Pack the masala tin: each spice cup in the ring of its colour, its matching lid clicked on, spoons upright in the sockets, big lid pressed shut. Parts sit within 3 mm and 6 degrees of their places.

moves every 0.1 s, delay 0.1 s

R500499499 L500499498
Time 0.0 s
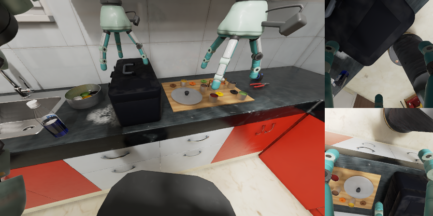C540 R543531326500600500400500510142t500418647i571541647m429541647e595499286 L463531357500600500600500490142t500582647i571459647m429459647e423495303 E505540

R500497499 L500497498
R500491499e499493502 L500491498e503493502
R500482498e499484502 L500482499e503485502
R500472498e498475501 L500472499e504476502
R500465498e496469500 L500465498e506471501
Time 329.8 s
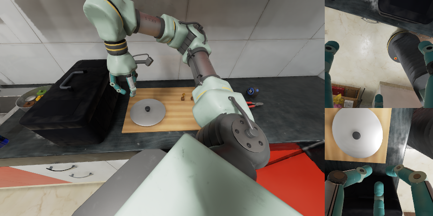C548 R466570336500600500460500408028t500477647i519511647m481511646e527534363 L375527278500600500567500574142t500582647i571459647m429459647e394492214 E452548

R533525520
R543532527
R550535532500499500500
R553534534500498500500
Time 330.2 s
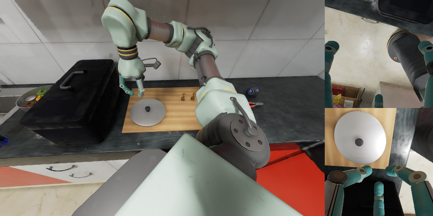C548 R476578342500600500461500408028t500477647i519511647m481511646e542540363 L375527278500600500567500574142t500582647i571459647m429459647e394492214 E452548

R556530535
R558526537500498500500
R560521538
R560516539500498500500
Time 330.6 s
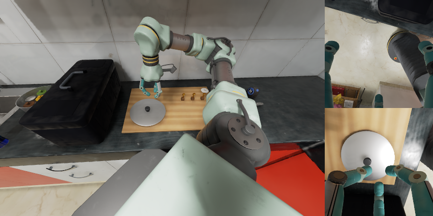C548 R493587354500600500462500407028t500477647i519511647m481511646e564546359 L375527278500600500567500574142t500582647i571459647m429459647e394492214 E452548

R561514539
R561513539501498499500
R561513539501498499500
R561512539
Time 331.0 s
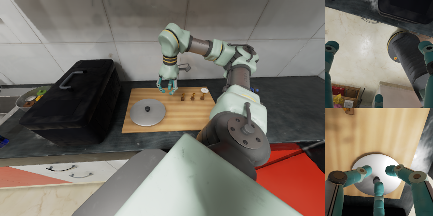C548 R511592367500600499464499407028t500477647i519511647m481511646e580549351 L375527278500600500567500574142t500582647i571459647m429459647e394492214 E452548

R562512539501498500500
R562512539
R562512539500498500500
R562512540
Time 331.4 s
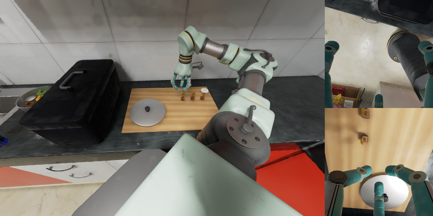C548 R530597379499600500466499406028t500477647i519511647m481511646e591551343 L375527278500600500567500574142t500582647i571459647m429459647e394492214 E452548

R561512540501498499500
R561512540501498499500 L500499498
R561512539
R562512539501498499500
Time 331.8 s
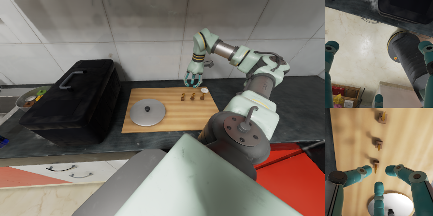C548 R549601392500600499468499405028t500477647i519511647m481511646e595551339 L375527278500600500567500574142t500582647i571459647m429459647e393492214 E452548

R562512539
R561513539501498500500
R558518537
R552524533
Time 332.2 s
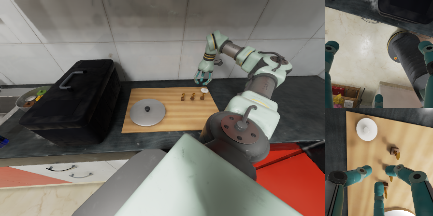C548 R568605405499600499470499405028t500477647i519511647m481511646e594551340 L374527278500600500567500574142t500582647i571459647m429459647e393492214 E452548

R538529524501499499500
R523529514
R510521506
R504511501
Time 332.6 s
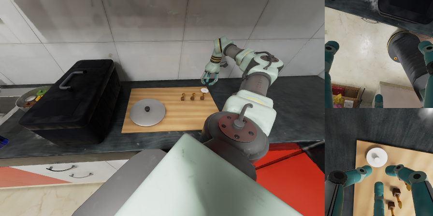C548 R579615413500600499471499404028t500477647i519511647m481511646e590552343 L374527278500600500567500574142t500582647i571459647m429459647e393492214 E452548

hold
hold
hold
hold
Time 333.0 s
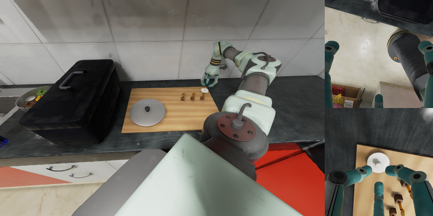C548 R580617413500600500471500404028t500477647i519511647m481511646e591552343 L374527278500600500567500574142t500582647i571459647m429459647e393492214 E452548

R499507499t500501500
R499515500
R499523500
R499525499
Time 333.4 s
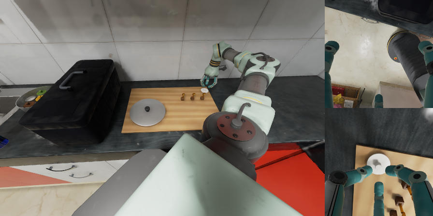C548 R580621413500600500471500404028t500478647i519511647m481511646e590553344 L374527278500600500567500574142t500582647i571459647m429459647e393492214 E452548

R500523499
R500518498
hold
R500504498
